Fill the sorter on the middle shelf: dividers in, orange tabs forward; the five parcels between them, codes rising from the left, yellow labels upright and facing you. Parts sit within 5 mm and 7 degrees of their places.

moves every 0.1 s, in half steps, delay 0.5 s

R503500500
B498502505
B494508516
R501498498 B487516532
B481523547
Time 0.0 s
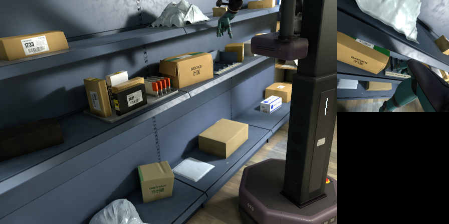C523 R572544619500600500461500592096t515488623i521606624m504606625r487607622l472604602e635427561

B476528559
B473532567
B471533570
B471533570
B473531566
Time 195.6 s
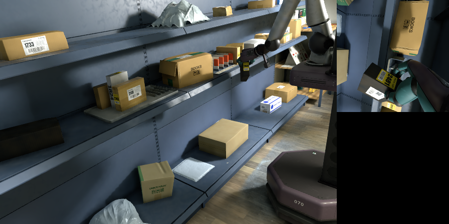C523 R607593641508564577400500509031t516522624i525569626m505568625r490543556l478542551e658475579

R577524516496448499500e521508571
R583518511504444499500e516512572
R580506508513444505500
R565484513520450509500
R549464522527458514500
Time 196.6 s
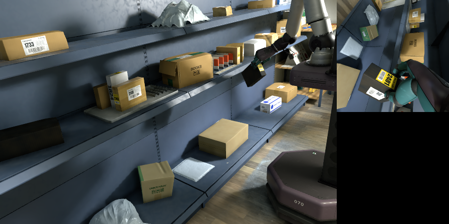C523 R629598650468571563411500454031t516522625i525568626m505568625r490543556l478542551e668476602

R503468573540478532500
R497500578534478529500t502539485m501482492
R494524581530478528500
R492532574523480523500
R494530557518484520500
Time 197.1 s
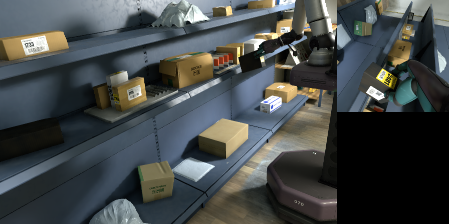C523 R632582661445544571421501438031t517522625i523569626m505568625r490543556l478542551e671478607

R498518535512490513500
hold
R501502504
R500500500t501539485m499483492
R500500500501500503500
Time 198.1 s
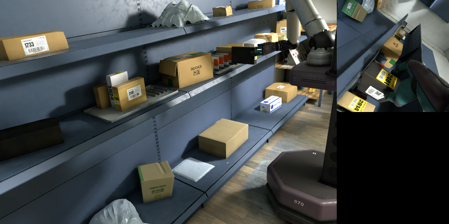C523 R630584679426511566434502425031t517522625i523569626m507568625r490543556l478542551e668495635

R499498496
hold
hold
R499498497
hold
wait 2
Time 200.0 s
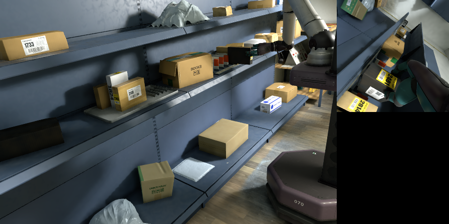C523 R622585685426511566434501425031t516522625i523568626m508568625r490543556l478542551e665497636

R457506537
R469508527
R482506515
hold
hold
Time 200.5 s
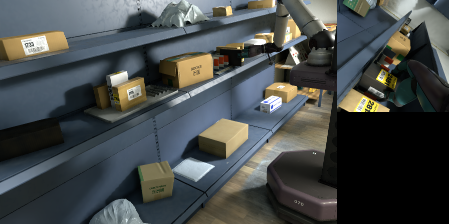C523 R610589696426511566434502425031t516522625i523568626m508568625r490543556l478542551e661503641

Ri498478493m498482492
hold
hold
R500500500500500500500t501521494i498489497m500490496
Rt501500500i499500500m501500500
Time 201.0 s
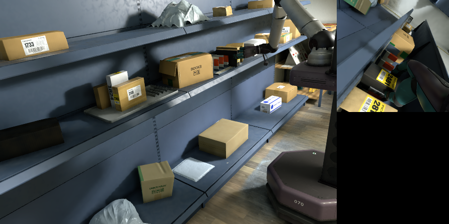C523 R606590700426511566434502425031t516522625i524568626m507568625r490543556l478542551e659505642

Rt500498500i499502500m501502500
Rt500497500i500504500m500504500
Rt500492499i500511499m500510499r500499502l500499501
Rt500491499i500512499m499511499r501497503l501497503
Rt500495500i500507499m499507500r500498506l501498505
Rt499500500r500499504
R503498499r500500503l500500503
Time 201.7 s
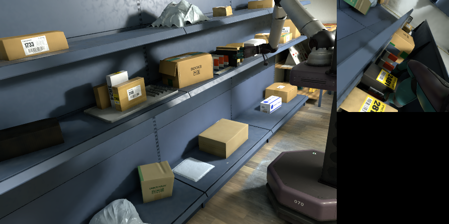C523 R606590700426511566434502425037t516519625i523571626m507571625r490543556l478542551e659505642

Rt500502500i500499500m500499500r500500502l500501503
Rr500500502
Rr500500502l500500502
R510496491r500500502
R525494477r500500502l500500501
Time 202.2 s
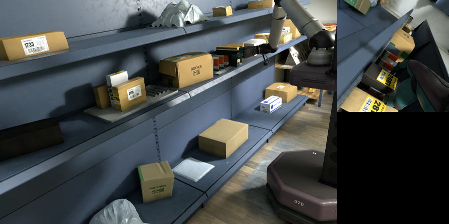C523 R606590700426511566434502425052t515513624i524580625m506580625r490540562l478539556e659505642

R538492465r500500502l501500501
R544492461
R535494464497496497500
R520494473492488493500
R508494479486480486500
R501490481482470479500
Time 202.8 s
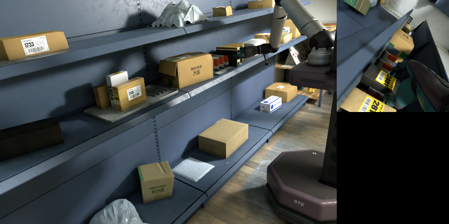C523 R609590697426511566434502425051t515514624i524580625m506579625r490540565l478540559e660504641

R497488478480462473500
R496488475479460469500
R496490477481462470500
R496492482486470474500
R496494488492478482500
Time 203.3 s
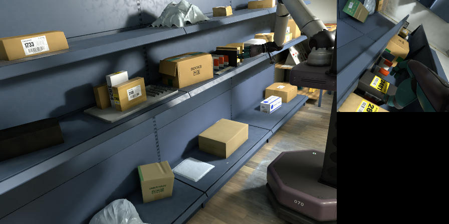C523 R613589691421519558441501419051t515514624i524580625m506579625r490540566l479540559e661501639

R498496493495488490500
hold
hold
hold
hold
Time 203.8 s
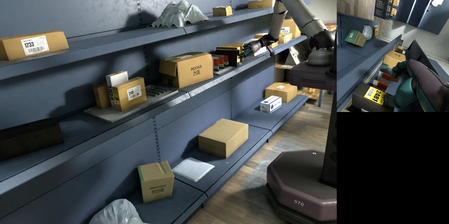C523 R612588687415540535462500408051t515514624i524580625m506579625r490540566l479540559e658499636

R492498505
R483498513
R475498521
R473500522
R472500524
R473500522
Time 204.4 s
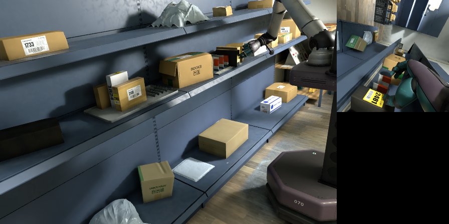C523 R611588686416542533464500407051t515514624i524580625m506579625r490540566l479540559e657499636

R478498520
R484498515t499500500
R490498509
hold
hold
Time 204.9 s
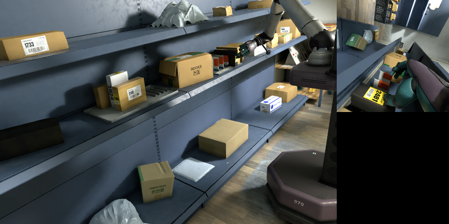C523 R606588691416542533464500407050t515514624i524580625m506579625r490540566l479540559e656502638

Rt499499501
hold
hold
hold
R514498486t499501500i500498500m500498500
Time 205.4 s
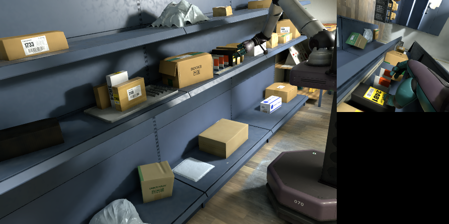C523 R604588693416542533464500407050t515514625i524580625m506579625r490540566l479540559e655503639

R527498474t500505499
R528498465500504500500t501512498i500495500m500495499r500500497l500500498
R517496464499508502500t502519496i499491499m500492498
R497494461501516503500t500497500i500500501m500501500r500500501l500499501
R482490451502524505500i500503500r500500502l500500502
R465486434504536506500
R456482418504546508500
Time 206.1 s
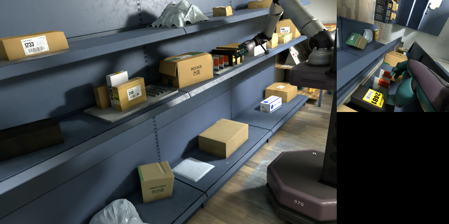C523 R607588690416542533463500407043t515519624i524577625m506577625r490540566l479540559e656501637

R447480406505552508500
R445478399505556508500
R444478397506558507500
R444480397506558507500
R446482402507558505500
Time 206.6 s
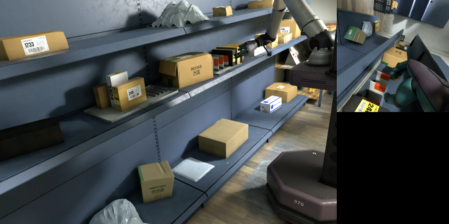C523 R603586681422538549447500415046t515516624i523577625m506578625r490540566l479539560e656492627

R451484407507556505500
R455484413508552503500
R459486419508548503500
R465486432508540503500
R474490448506532502500
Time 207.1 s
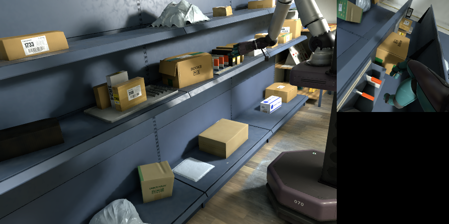C523 R591581662445531578418499443047t515516624i523578625m506578625r490540566l479540560e656481607

R484492467504520501500
hold
hold
R500498500500502500500
hold
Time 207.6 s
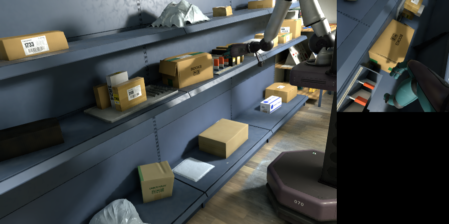C523 R583578648471526592404500470047t515516624i523578625m506578625r490540566l479540560e651479593

R502500501
hold
B500501500
B500504500
R503498499 B501510500
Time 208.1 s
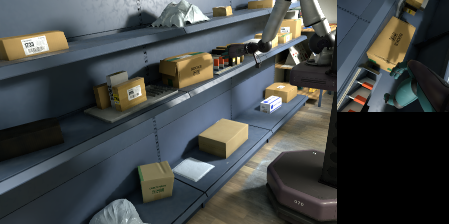C523 R582578646476526594403500475047t515516624i523578625m506578625r490540566l479540560e650479591

B501518500
B501525501
B502531501
B502536501
B503542500
B503548501
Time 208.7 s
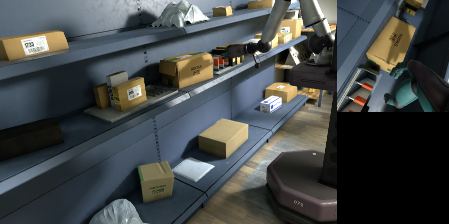C523 R580578644476526594403500475047t515516624i523578625m506578625r490540566l479540560e647479588

B503553501
B503557501
B503561501
B504565501
B504568501
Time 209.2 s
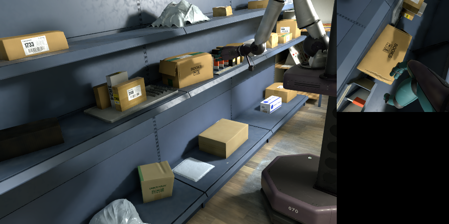C523 R566578631476526594403500475047t515516624i523578625m506578625r490540566l479540560e632479575

B504571501
B504572502
B504573502
B504574501
B504574501
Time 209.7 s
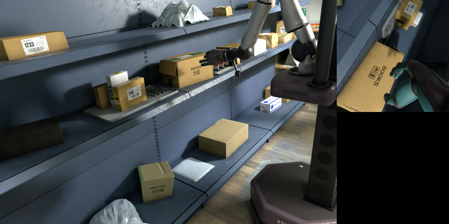C523 R541578609475526593403500474047t515516624i523578625m506578625r490540566l479540560e607479552

B504573502
B504572502
B504570501
B504568501
B504565501
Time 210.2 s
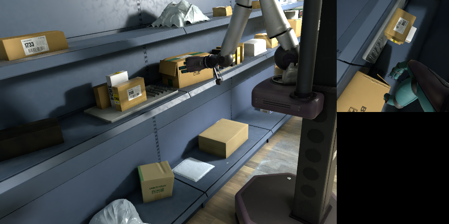C523 R512578582475526593403500474047t515516624i523578625m506578625r490540566l479540560e577479526

B504561501
B503557501
B503552501
B503547501
B503542501
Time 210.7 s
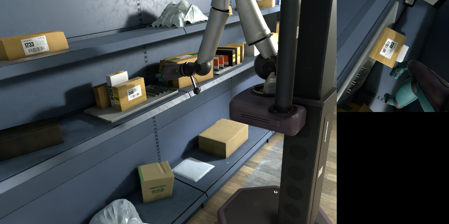C523 R483578556474526593404500473047t515516624i523578625m506578625r490540566l479540560e550479500

B502536501
B501530500
B501524500
B501517500
B501510501
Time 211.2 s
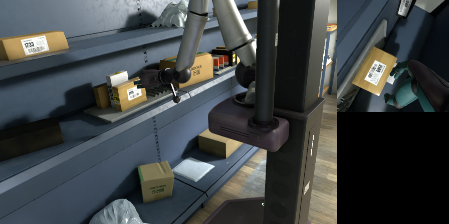C523 R462578536474526593404500473047t515516624i523578625m506578625r490540566l479540560e529479482

hold
hold
R500498500500502500500
R488492502502508501500
R474484507504518501500
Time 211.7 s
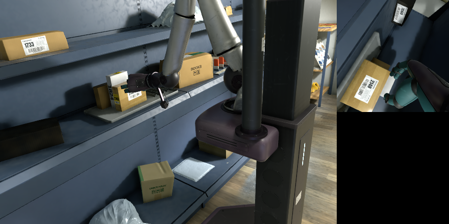C523 R452578527474526593404500473047t515516624i523578625m506578625r490540566l479540560e521479474

R454474514506532502500
R434466519508544501500
R418468524508552501500
R408478526511558500500
R402492530511562500500
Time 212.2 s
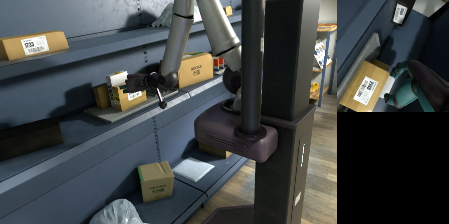C523 R451578527476525594403500475047t515516624i523578625m506578625r490540566l479540560e520479473

R401504534511564498500
R400512536510564497500
R404514537510564497500
R408512537509560495500
R418508534509554495500
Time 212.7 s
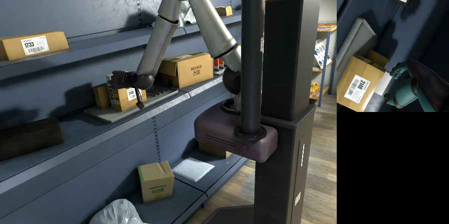C523 R437572532507519598400500507047t515516624i523578625m506578625r490540566l479540560e506486469

R435504528506544496500
R453500520505532498500
R474498511503518499500
R489498506
hold
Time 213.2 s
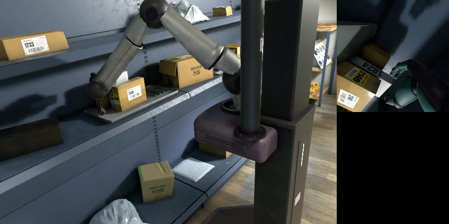C523 R419573540549512587413500549047t515516624i523578625m506578625r490540566l479540560e483509470

hold
hold
hold
hold
hold
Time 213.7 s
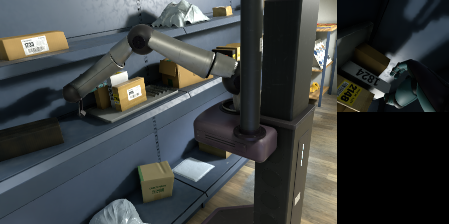C523 R411574542564509576423500564047t515516624i523578625m506578625r490540566l479540560e476522472

R504496500
hold
hold
R504498501
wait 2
R510500513500504500500
R517502524
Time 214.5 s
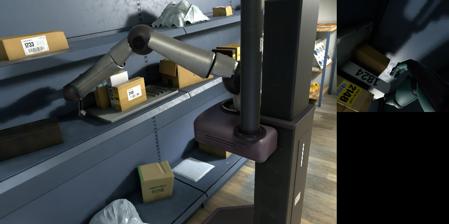C523 R411574543564509577423500564047t515516624i523578625m506578625r490540566l479540560e476521472

R528502537500504500500
R538502545
R545502550
R547504551
R541504544
R535504537
R523502524
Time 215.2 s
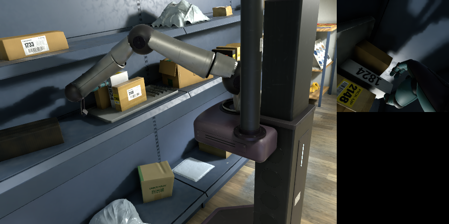C523 R415574547565509575424500565047t515516624i523578625m506578625r490540566l479540560e477520474

hold
hold
R506498502
hold
hold
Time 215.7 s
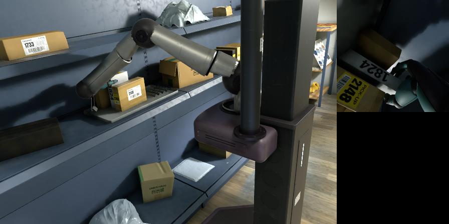C523 R422575556565509575424500565047t515516624i523578625m506578625r490540566l479540560e479517478

Rt500506500i500496500m500496500
hold
R503498499i500496500m500496500
Rt500504500i500496500m500496500
Rt500504500i500496500m500496500
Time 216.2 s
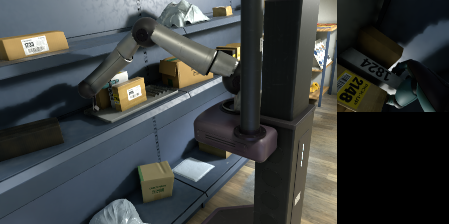C523 R423575556565509575424500565047t515516624i523578625m506578625r490540566l479540560e480516478

Ri500496500m500496500
Rt500499500i500501500m500496500
Rt501513497i500495499m500495498r500500499l500500499
R502498501t502527492i499488497m499489496r500500497l500500497
Rt504538485i498482495m499484493
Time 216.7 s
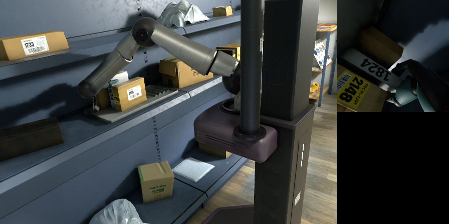C523 R423575556565509575424500565034t515523624i523572625m506572625r490540566l479540560e480516478

Rt504535486r500500497l501500497
Rt504535486i498481495m500482493r500500497l501501498
Rl501501498
Rm499481493r500500497l500500498
Rr500500497l500500498
hold
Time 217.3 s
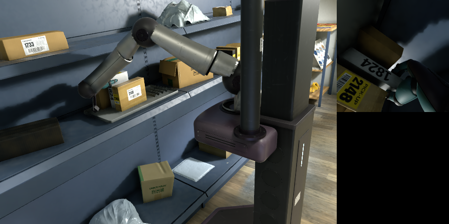C523 R422575556565509575424500565029t515527624i523571625m506571625r490540563l479540557e480516478

Rr500501497l500501498
hold
hold
Rm500482493r499501499l500501498
R503498499
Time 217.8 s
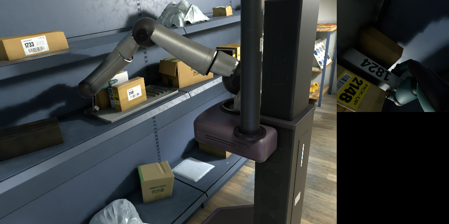C523 R422575556565509575424500565029t515526624i524570625m506570625r490540558l479541553e480516478

hold
Rr500502499
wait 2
R503490499503500497500
R500484496507500494500
R489484485
R477488472
R465492458503500499500
R456496448
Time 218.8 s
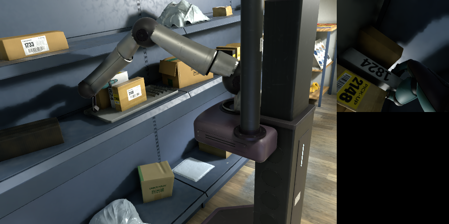C523 R422575556565508575424500565029t515526624i524570625m507570625r490543556l478542551e480516478

R453498445
R454496443
R464490445500494500500
R473482449500486500500
R486470447500474500500
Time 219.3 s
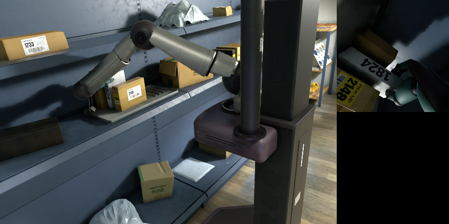C523 R417573551565504576424500565029t515526624i524570625m507570625r490543556l478542551e477519475

R493462441499464502500
R497456432497456503500
R499462426495450502500e558408461
R507474432495450502500
R517488445495450502500
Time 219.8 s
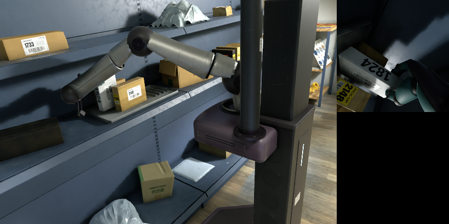C523 R409571540561504579421500561029t515526624i524570625m507570625r490543556l478542550e476520471

R531498465497448501500
R540504479500444500500
R549506491500440500500
R553506497500438500500
R554504500501438498500
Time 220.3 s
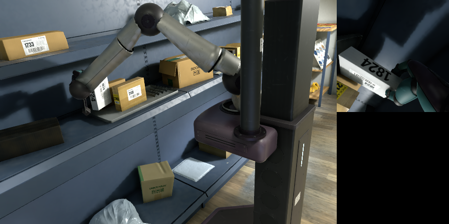C523 R408565527532507595405500532029t515526624i524570625m507570625r490543556l478542550e487503464

R554504500501438498500
R553504501501438498500
R552504503502438501500
R552506505502438501500
R552512505504438501500
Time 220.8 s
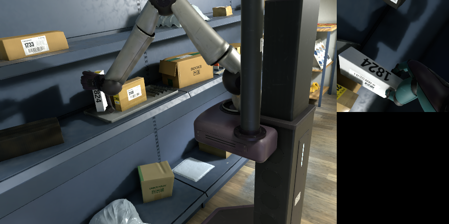C523 R414566525491507599400500491029t515526624i524570625m507570625r490543556l478542550e501490465

R550518504504440501500
R548522504504444501500
R540520501501452503500
R532516502501464503500
R521510502501478503500
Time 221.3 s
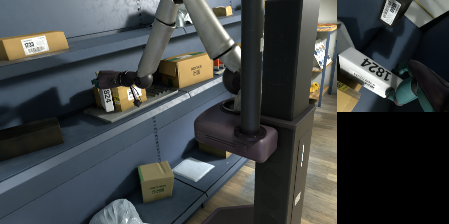C523 R423567525450505587413501450029t515526624i524570625m507570625r490543556l478542550e511484474

hold
hold
hold
hold
R501502503499502497500
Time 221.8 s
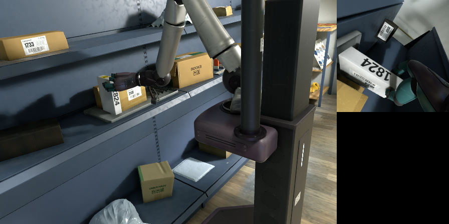C523 R429571524427504568432501426029t515526624i524570625m507570625r490543556l478542550e513486484

R499508502497502497500
R499516502497502497500
R502520501
R502516501
hold
hold
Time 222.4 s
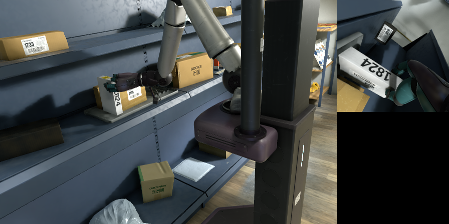C523 R430572525426505567433501426029t515526624i524570625m507570625r490543556l478542550e512486484

hold
Rt505532488i498483495m499484494
Rt504526491i498486496m499487495
Rt503522493i498488497m499489496
Rt501519495i498490498m499490497
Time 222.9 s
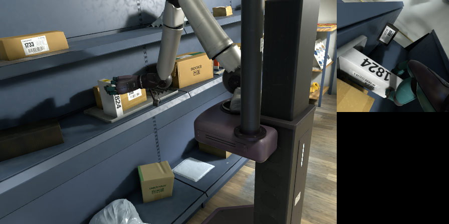C523 R429575525426506567433501426029t515526624i524570625m507570625r490543556l478542550e510487486

Rt501517496i499491498m500491497
Rt500515496m500492497
Rt500515496i499492498m500493497
Rt500514497m500494498
Ri499493499
Rt500513497
